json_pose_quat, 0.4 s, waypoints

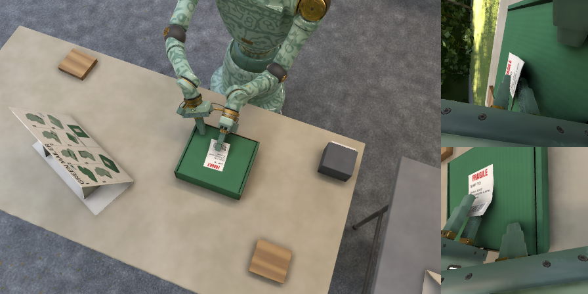R 683 47 825, 39 47 -79, 30 -88 -37, 0. L 723 139 833, 90 9 -43, -43 -5 -90, 15. Base. Camera 1245 391 2140, -37 -17 -91, -45 89 1
{"right": {"position": [0.683, 0.047, 0.825], "rotation": [0.224, -0.941, -0.103, -0.231], "gripper": 0.000}, "left": {"position": [0.723, 0.139, 0.833], "rotation": [0.393, -0.631, 0.565, -0.358], "gripper": 0.015}, "base": [0.000, 0.000, 0.000]}

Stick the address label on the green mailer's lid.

{"right": {"position": [0.684, 0.047, 0.820], "rotation": [0.219, -0.943, -0.105, -0.229]}, "left": {"position": [0.686, 0.135, 0.836], "rotation": [0.353, -0.654, 0.586, -0.323]}}
